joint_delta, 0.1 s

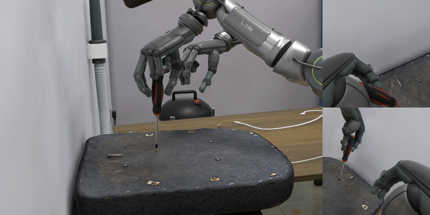R joints 48 12 81 48 -67 -18, 829 -82 374, 27 41 -87, 70 54 47, 44, tips 18 24 148, 28 86 149, 8 86 149, -12 48 79, -26 47 71. L joints 67 6 62 -12 -92 35, 892 181 411, 7 4 -100, -90 -42 -8, 32, tips 17 -31 147, 28 -79 149, 8 -82 149, -12 -51 67, -26 -50 61. Torso joints 480. Camera 677 1450 672, 16 -96 -23, -99 -15 -4

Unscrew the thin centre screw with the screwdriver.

R500500500500500500501t500500500m500501499r500500499l500500500 L491556501716584247499t500501500r500501502l500501502
